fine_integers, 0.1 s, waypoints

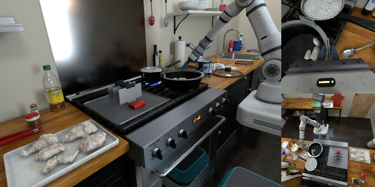R 644 -66 1041, 58 32 -75, 48 -88 -1, 19. Base. Camera -60 1055 1331, 69 -64 -35, -70 -71 -7
64443,-6566,104136,-26938,-6899,-10131,1935,0,0,0

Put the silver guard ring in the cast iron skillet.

64417,-6643,104196,-26845,-6808,-10081,2864,-93,0,-1
